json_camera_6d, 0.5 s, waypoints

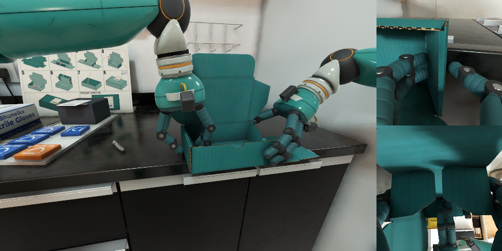R 155 35 351, -73 67 13, 15 34 -93, 112, tips 0 -64 145, 12 65 146, -12 65 146. L 1 43 322, 14 90 42, -98 19 -8, 26, tips 0 22 145, 12 -22 147, -12 -21 146. Base. Head -3 20. Camera 181, 0 -94 -34
{"right": {"position": [0.155, 0.035, 0.351], "rotation": [0.671, 0.655, 0.347, 0.149, 0.340, -0.929], "gripper": 0.112, "thumb": [0.000, -0.064, 0.145], "index": [0.012, 0.065, 0.146], "middle": [-0.012, 0.065, 0.146]}, "left": {"position": [0.001, 0.043, 0.322], "rotation": [0.156, 0.399, -0.904, -0.978, 0.193, -0.083], "gripper": 0.026, "thumb": [0.000, 0.022, 0.145], "index": [0.012, -0.022, 0.147], "middle": [-0.012, -0.021, 0.146]}, "base": [0.000, 0.000, 0.000], "head": [-0.058, 0.351]}

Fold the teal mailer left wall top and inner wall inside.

{"right": {"position": [0.156, 0.035, 0.351], "rotation": [0.671, 0.654, 0.348, 0.151, 0.339, -0.929], "gripper": 0.110, "thumb": [0.000, -0.063, 0.146], "index": [0.012, 0.065, 0.148], "middle": [-0.012, 0.064, 0.147]}, "left": {"position": [-0.001, 0.050, 0.324], "rotation": [0.156, 0.413, -0.897, -0.987, 0.025, -0.161], "gripper": 0.007, "thumb": [0.000, 0.011, 0.142], "index": [0.012, -0.013, 0.145], "middle": [-0.012, -0.012, 0.144]}, "base": [0.000, 0.000, 0.000], "head": [-0.058, 0.351]}
